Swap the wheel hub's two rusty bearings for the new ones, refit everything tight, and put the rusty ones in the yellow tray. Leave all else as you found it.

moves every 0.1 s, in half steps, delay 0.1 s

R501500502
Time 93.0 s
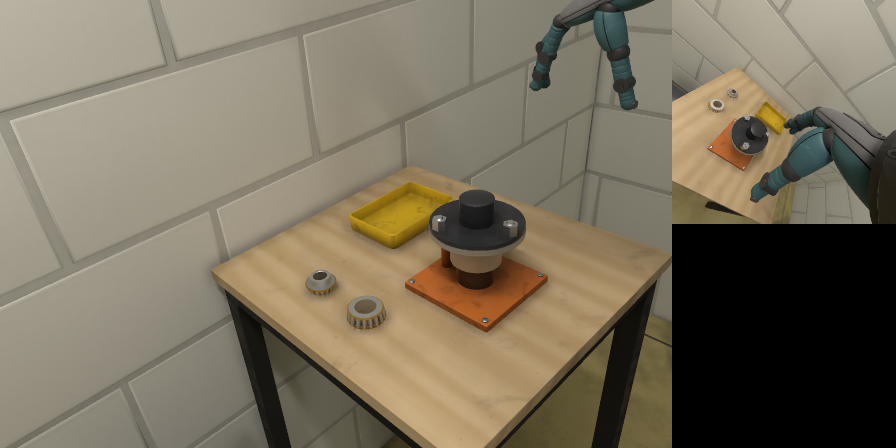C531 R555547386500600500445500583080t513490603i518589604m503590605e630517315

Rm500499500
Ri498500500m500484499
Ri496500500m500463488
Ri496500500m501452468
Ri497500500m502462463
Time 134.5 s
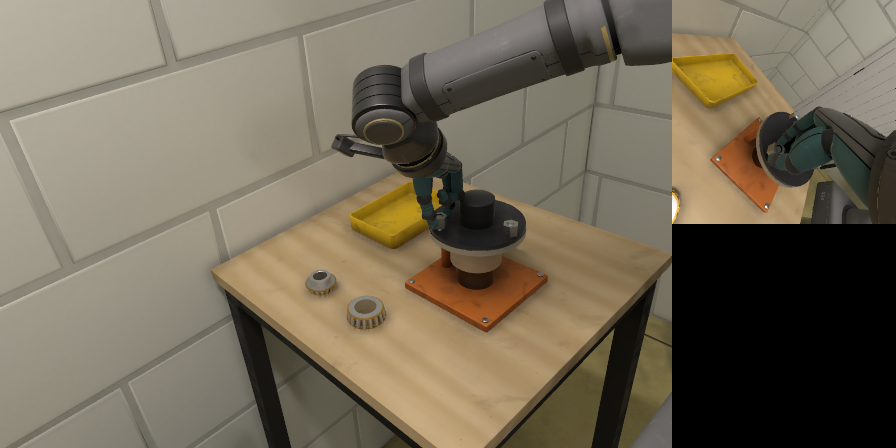C531 R523593408500600500551500586006t513527604i513554605m506537562e582523358

R504498502500356500500t501515494i502485495
R501500502498356501500m500500497
R501498502498364501500t502516495
R501498504498378501500t502515495m500500497
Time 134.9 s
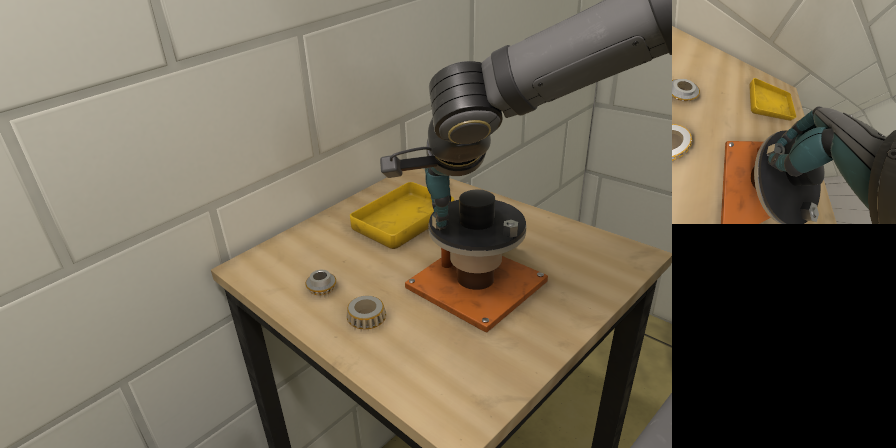C531 R523593408501600499481501598004t513528604i513552605m506537559e598518349

R501498504501396502500i503485495m500500497
R499498506501410502500
R499498506501418502500
R499498506501420502500t501512496i501487496m500500498
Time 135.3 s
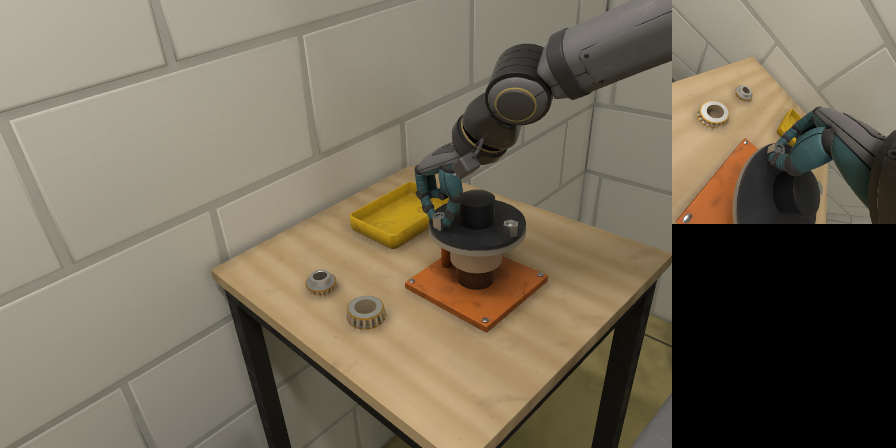C531 R523593408501600499425501566004t513528604i514553605m506537555e601517348

R499498506501432502500t501507498i500492498m500500498
R498498504499456503500i500493498
R498496504t502509498i501492498m500501499
R499492503t501511497i501490497m500501499
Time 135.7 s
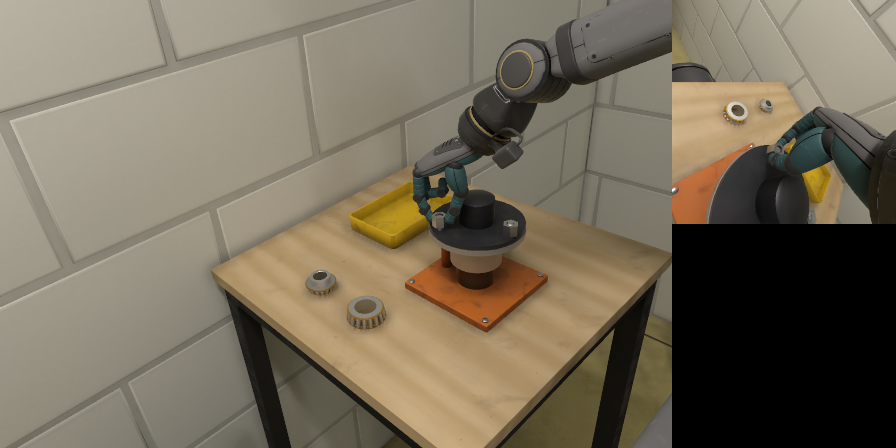C531 R523593409500600500409500542005t513527604i513552605m506537554e601518350

R499490503t502513496i502489497
Rt502515495i502488496
R500496500t501510497i501492498
Rt500507498i500495498
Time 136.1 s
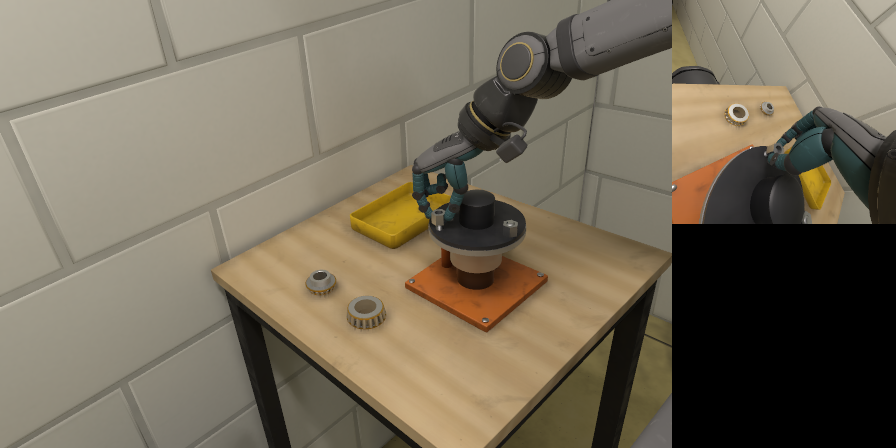C531 R523592409500600500409500541005t513527604i513552605m506538553e601518350

hold
Rt501507498
R499498503t501506498
R499486503
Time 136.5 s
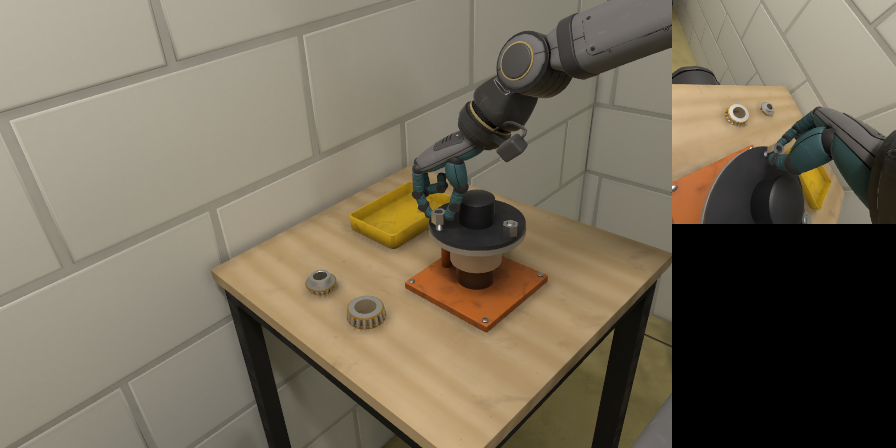C531 R523592409500600500409500541006t513527604i513553605m506538553e601518349

R498472501500502500500i501495499m500500501
R494462492501510502500
R490464478500518500500t501506499m500500502
R481494457500528500500t501505499
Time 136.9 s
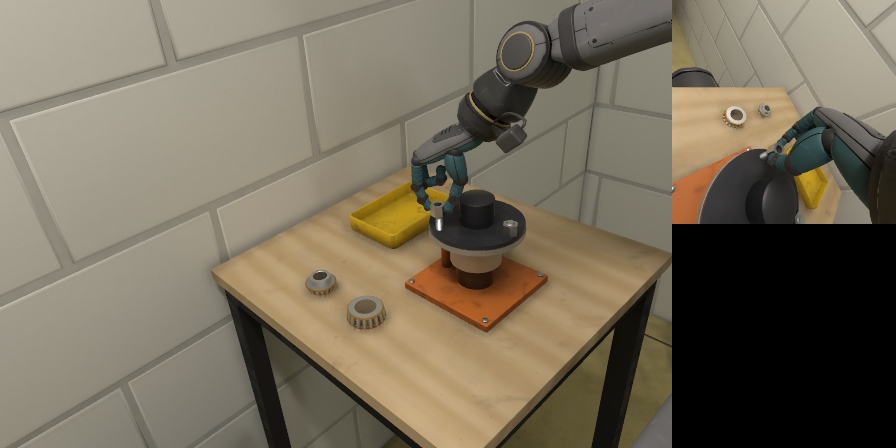C531 R522587407500600500411500545006t513527604i513553605m506538554e602517347

R472532440500534500500
R466572427500538500500
R463598423500538500500t501506498i501494498
R465616430500536500500t501507498i501492498
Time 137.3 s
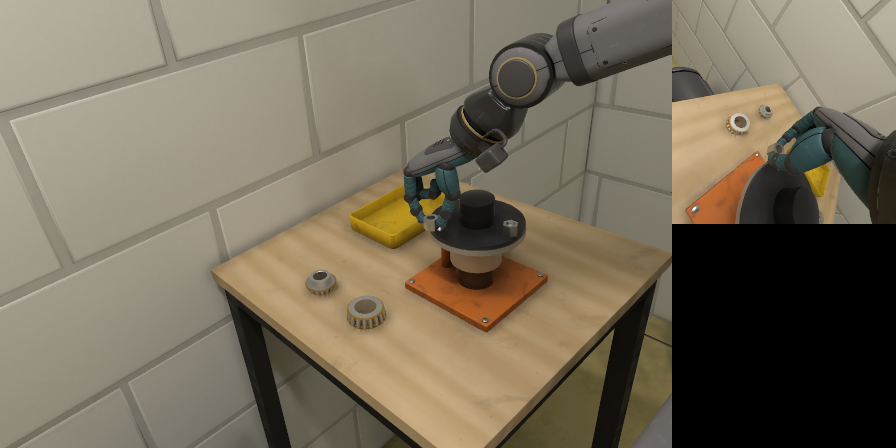C531 R518593398501600500420500560006t513527604i513553605m506538555e601517346

R470624441500532500500t501508498i501491498m500500499
R478616457499526503500t501509497i501490497
R486600476499520503500t501511497i501489497m500500498
R495574489t501510497i501490497
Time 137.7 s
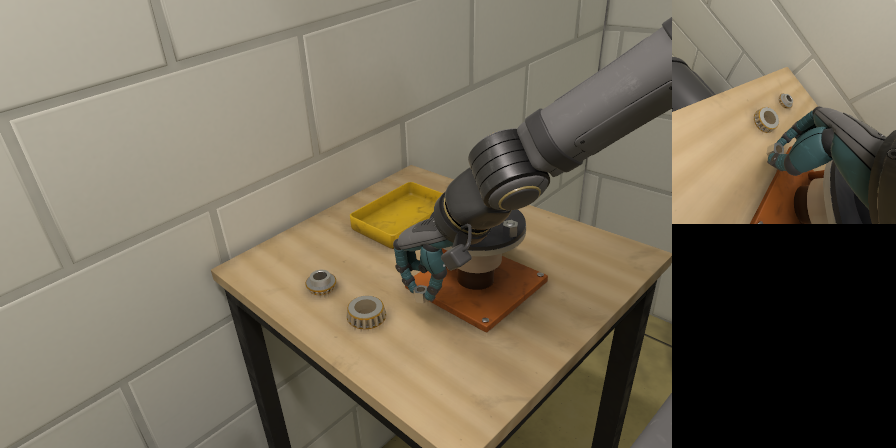C531 R513613388501600500431501573005t513527604i513553605m506538554e592519352

R499550498t501506498i501494498
R500528500t500503499i500497499m500500501
R501512502500502500500t500499500i500501500
Rt500499500i500501500
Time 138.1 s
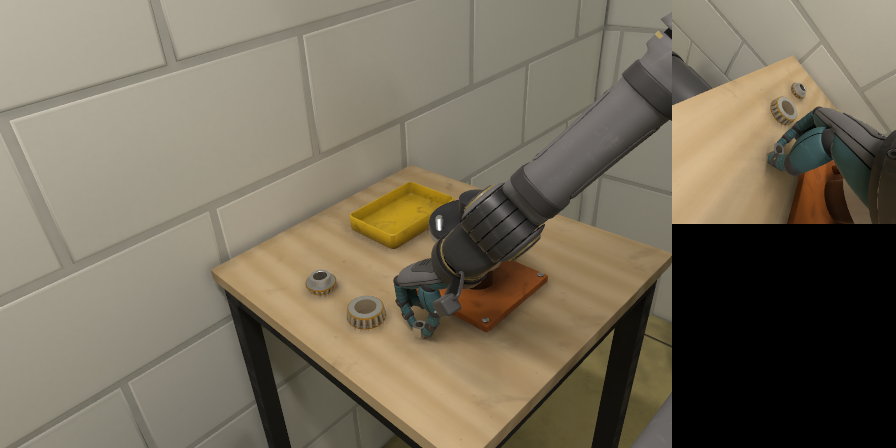C531 R513622387500600500434500575006t513526604i513553605m506538553e587521354

Rt500498500i500502500
Rt500498500i500502500
Rt500496500i500504500
Ri500503500m500500501
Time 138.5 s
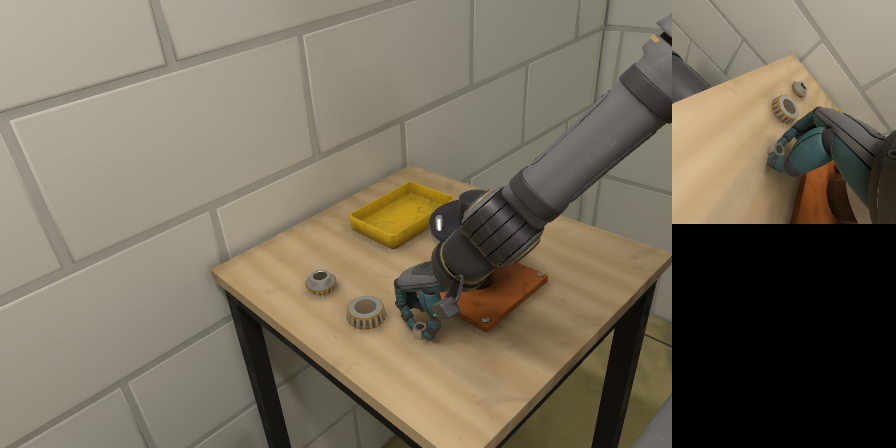C531 R513622387500600500435500576010t513524604i513556605m506538554e587521354

Rt500497500m500499504
R499490503m500499506
R499470503m499499506
R503440505t500499500m499500505
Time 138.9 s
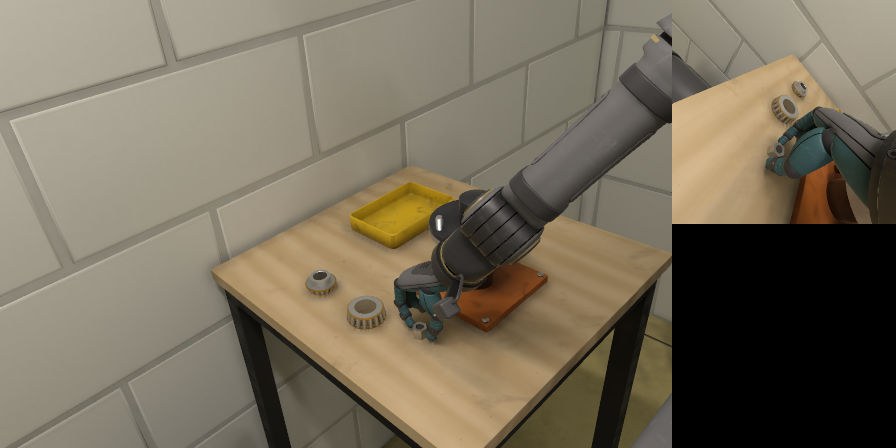C531 R513620387500600500435500576013t513521604i513558605m506537559e588521354

R509404513m500500502
R522378529500504500500m500500502
R536364546500510500500
R551366565500518500500
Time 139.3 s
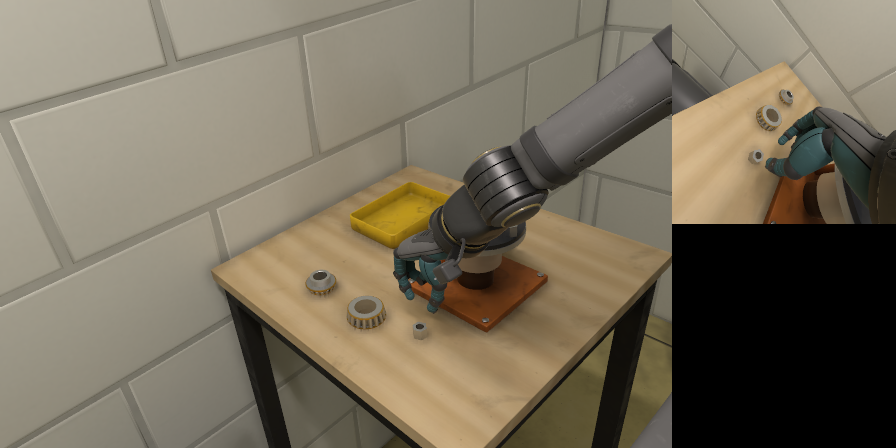C531 R516603391500600500436500577014t513521604i513558605m505536562e598518347

R564376585500526500500
R577394600500534500500
R584418612500542500500
R587446613500548500500
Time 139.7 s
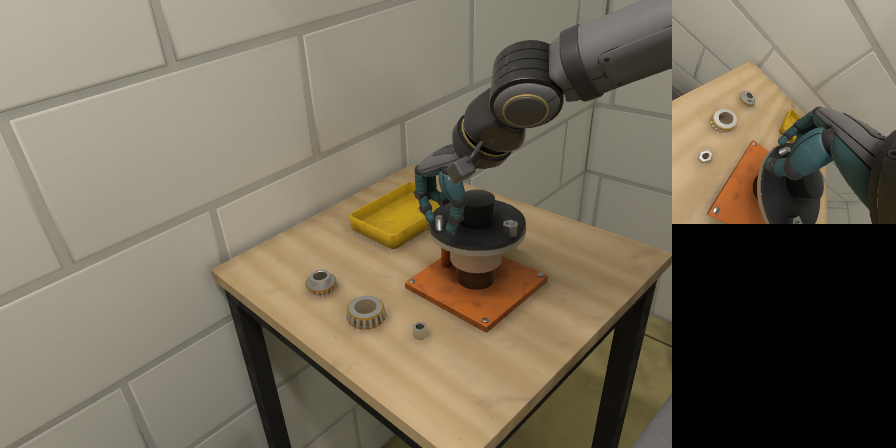C531 R525585404500600500448500585014t513521604i513558605m505536562e605517342

R579476604499550498500
R564504585499546498500
R542524556500536500500
R523530530502524499500
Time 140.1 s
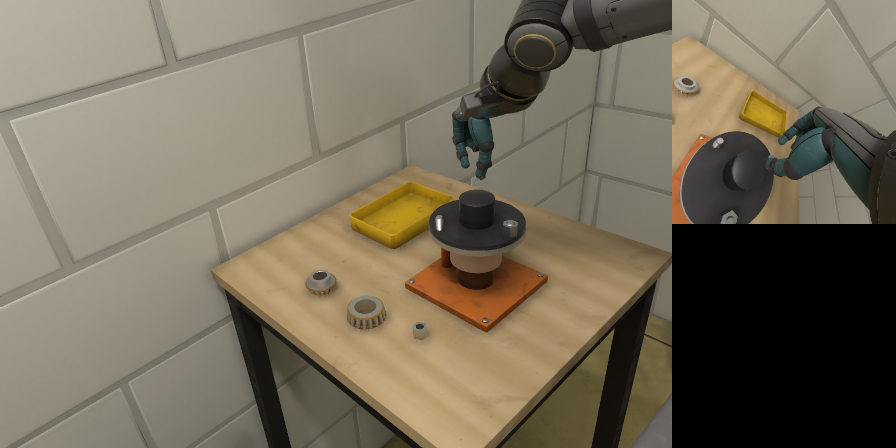C531 R538581420500600499473501596014t513521604i513558605m505536562e604517345

R509522513
R503512505502506499500
R501504502500502500500
hold
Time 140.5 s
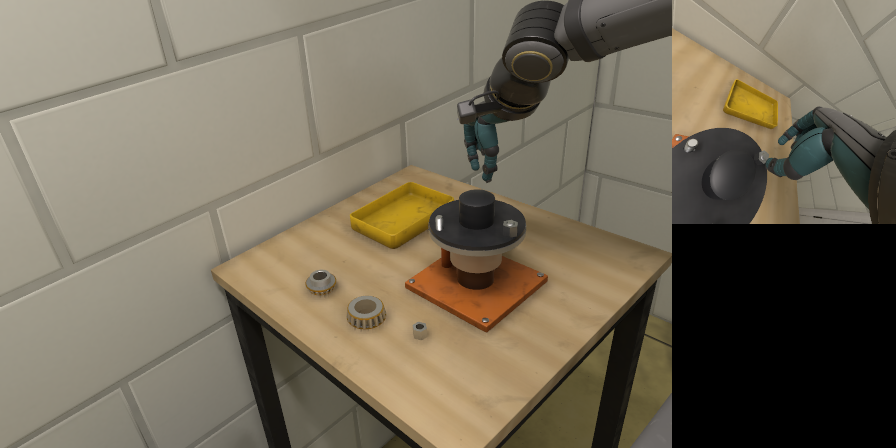C531 R540585423500600500481500598014t513521604i513558605m505536562e603517346

hold
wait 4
R501518502
R502536503
R504550502
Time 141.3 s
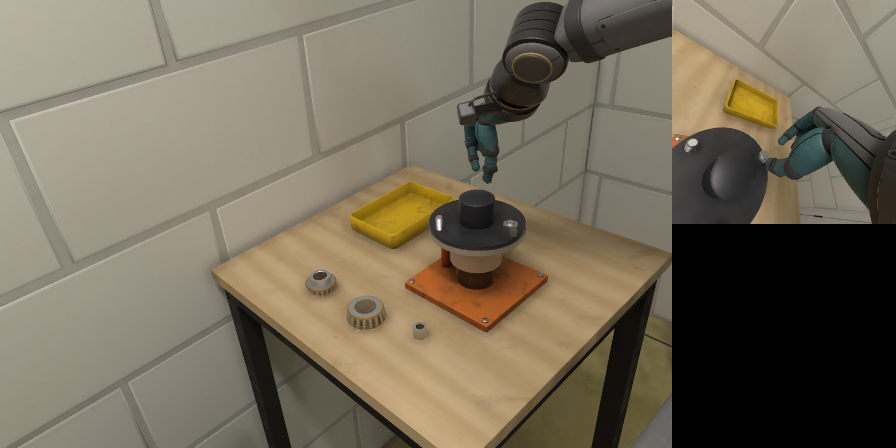C531 R540586423500600500481500598014t513521604i513558605m505536562e603517346

R502550503t500502500i500497500
R504536502t500508500i500492500
Rt500502500i500497500
R501506502t500510498i501490497m500500498
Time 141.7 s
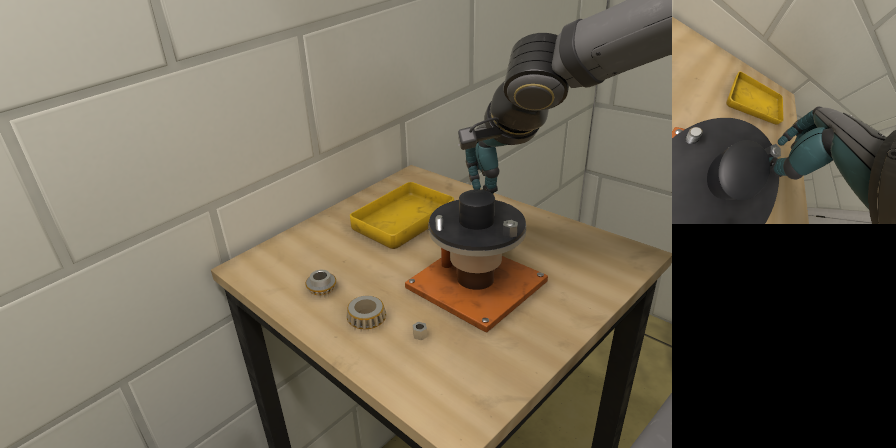C531 R541594423500600500481500598008t513524604i513554606m505536562e601517348

R501502502500494500500t500502500i500499500m500501500
R501502502500470500500t500499500
R501500502498442501500t501507498i501492498m500500499
R499500503498422501500t502516494i503482493m500500497
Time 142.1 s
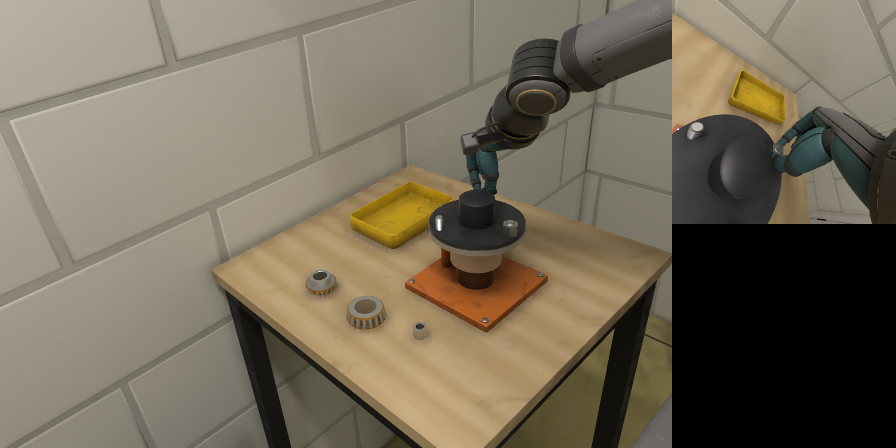C531 R541594423500600500473500596007t513525604i513553606m505537562e602517347

R499498503500414500500t502522491i504477489
R498498504503414501500m500500497
R498496504503412501500i504477490m500500497
R497496502501402502500
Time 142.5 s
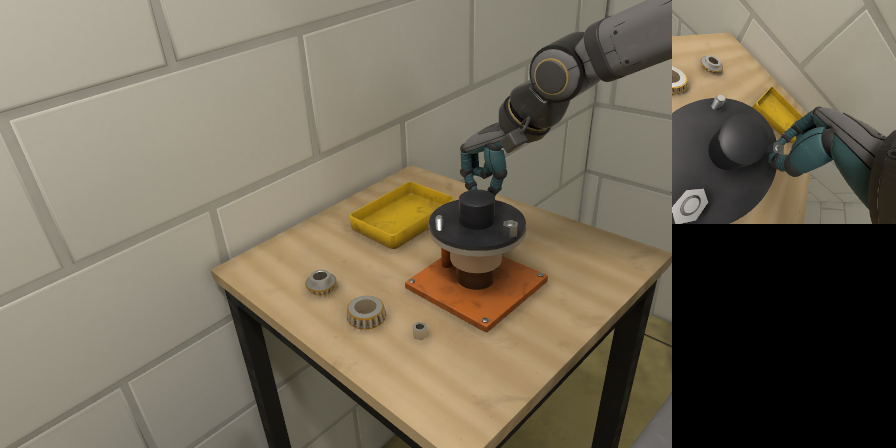C531 R541594423501600500428501569003t512528603i516551605m505537558e603517349

R497496502501386502500t504520492m500500497
R495496503499370503500
R495496503499360503500
R494496502499354503500i504478490m500500498
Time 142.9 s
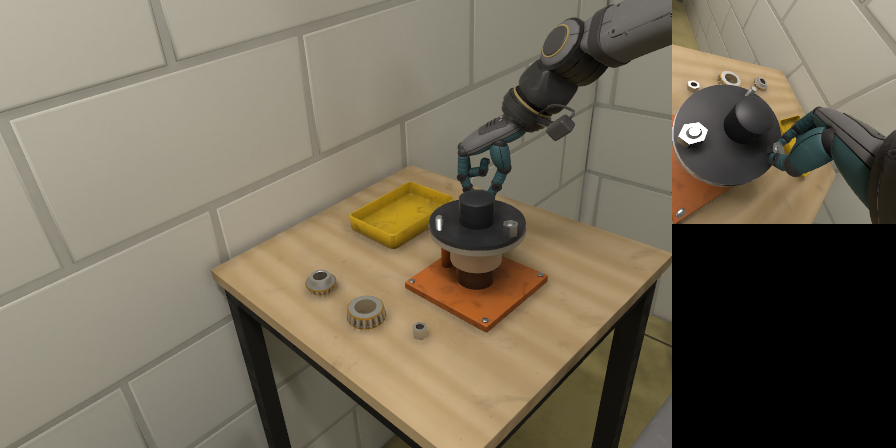C531 R540594423501600500402501517004t513527604i514551605m505537555e598520359

R496496501499354503500
R497498499498374501500
R500498500498420501500t501522491i504480491m500501498
R500498500500462500500t500513496i502488496m500500499
